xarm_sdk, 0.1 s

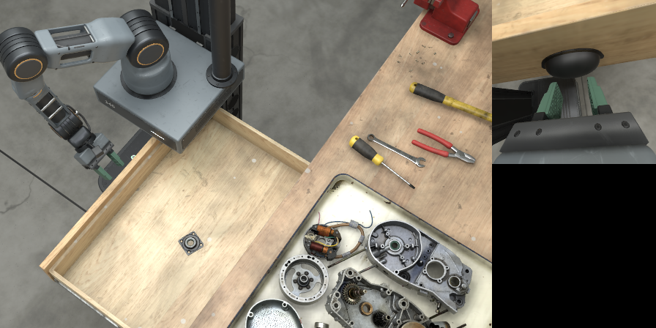R 298 31 760, 0 75 -66, 100 0 0, 44. Camera 759 801 2466, -37 -24 -90, -57 82 1
arm.set_servo_cartesian([297.9, 31.4, 759.9, -179.6, -48.7, 89.8])
arm.set_gripper_position(395)

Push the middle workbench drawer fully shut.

arm.set_servo_cartesian([297.7, 35.9, 760.3, -179.7, -48.9, 89.8])
